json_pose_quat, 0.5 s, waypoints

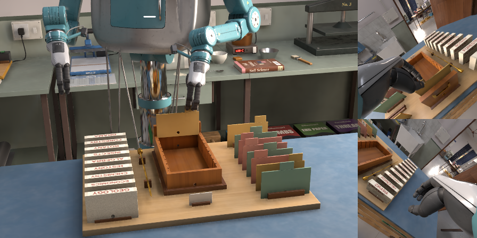R 422 -111 242, 0 0 -100, 87 49 0, 25, tips 15 27 125, 21 66 125, 4 67 125. L 284 232 169, 9 -18 -98, -92 -39 -1, 0, tips 16 -41 124, 21 -54 124, 3 -53 124. Base. Camera 1687 703 690, -88 -32 -36, -33 94 -3
{"right": {"position": [0.422, -0.111, 0.242], "rotation": [0.000, -0.507, -0.862, -0.001], "gripper": 0.025, "thumb": [0.015, 0.027, 0.125], "index": [0.021, 0.066, 0.125], "middle": [0.004, 0.067, 0.125]}, "left": {"position": [0.284, 0.232, 0.169], "rotation": [0.051, 0.828, -0.550, 0.090], "gripper": 0.000, "thumb": [0.016, -0.041, 0.124], "index": [0.021, -0.054, 0.124], "middle": [0.003, -0.053, 0.124]}, "base": [0.000, 0.000, 0.000]}

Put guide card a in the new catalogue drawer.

{"right": {"thumb": [0.015, 0.026, 0.124], "index": [0.021, 0.067, 0.125]}, "left": {"position": [0.284, 0.233, 0.145], "thumb": [0.016, -0.054, 0.119], "index": [0.020, -0.047, 0.121], "middle": [0.004, -0.047, 0.121]}}
